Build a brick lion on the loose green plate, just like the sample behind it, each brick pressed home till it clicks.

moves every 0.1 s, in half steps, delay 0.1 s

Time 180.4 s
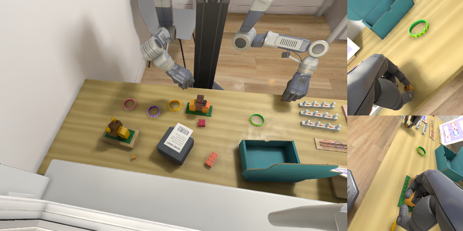C561 R498665383501600503595500470004t517533606i518561608m506543574r490540566l479539560e479646454 L620685372495600502538500592002t515466624i516441626m506456571r490460563l479461556e574645436

L486464499m500500497r500500497l501499498
L458456495500506500500e490498513
L429456493500514500500m500500497r500499497l500500498
L409462489500524500500
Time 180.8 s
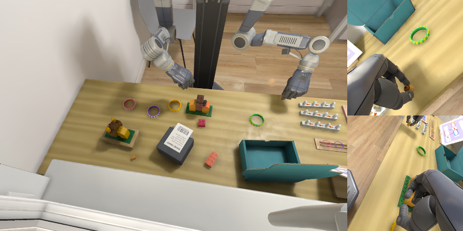C561 R498665383501600503595500470004t517533606i518561608m506543574r490540566l479539560e479646454 L613677371495600502541500591002t515465625i516441626m507456568r490460560l479460554e572645438

L400470488500530500500m500500497l500500498
L396474487500534500500
L396476487499536502500m500499497r499499499l500499499
L397476485499536502500
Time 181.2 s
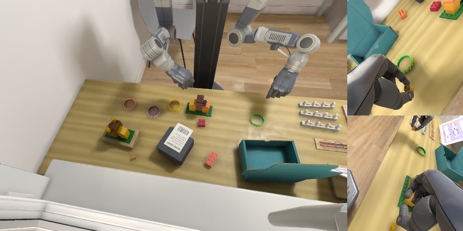C561 R498665383501600503595500470004t517533606i518561608m506543574r490540566l479539560e479646454 L591670368497600504561499579002t515465625i516441626m507456564r490459557l479460552e569644442

L397476485500534503500
L399474486500534500500r500499499l500499499
L397474485499536502500
L397476485499536502500
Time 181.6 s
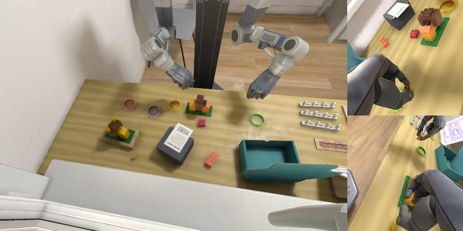C561 R498665383501600503595500470004t517533606i518561608m506543574r490540566l479539560e479646454 L568665364498600504580499560002t515465625i516441626m507455563r490458556l478458551e578645441

L396476487499534502500
L396476487500534503500e592496422
L397476488500534503500
L399478486499534502500
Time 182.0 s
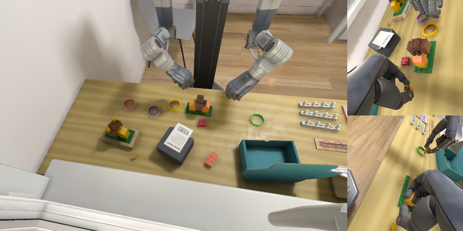C561 R498665383501600503595500470004t517533606i518561608m506543574r490540566l479539560e479646454 L548661362499600505592499539002t515465625i516441626m507455563r490458556l478458551e593645431

L397478485499532502500
L403486485500524503500
L414496486500516503500
L443510491
